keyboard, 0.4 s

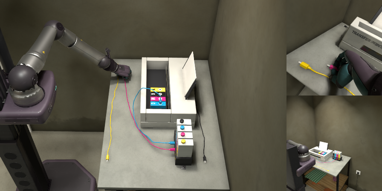R -121 1450 1533, -4 96 29, 99 0 13, 2, tips 18 33 106, 19 56 108, 6 44 65, -10 41 58, -21 41 53. Base. Camera 1448, 0 73 69, 100 0 0

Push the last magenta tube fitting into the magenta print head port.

> d6 r46 s9 k4 q1 l1 x2 thumb -1 -11 8 index -2 9 9 middle 0 1 -3 ring 0 1 -2 little 0 1 -1
